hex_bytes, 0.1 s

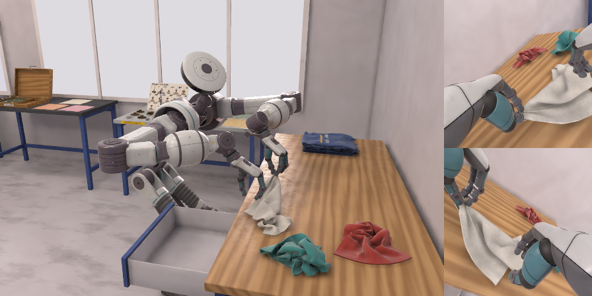R 124 679 1446, 1 100 -1, 93 -1 -38, 38, tips 21 29 153, 30 88 155, 6 87 155. L 252 650 1628, -1 100 0, -84 0 54, 0, tips 24 -51 151, 33 -70 154, 6 -66 152. Base. Camera 1587, 0 31 95, 100 0 0

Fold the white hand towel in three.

8357BF8757FB7EC83FAD48008008008008008008008008007E48108348007FD82AFFF800800800800800800800800800800800800
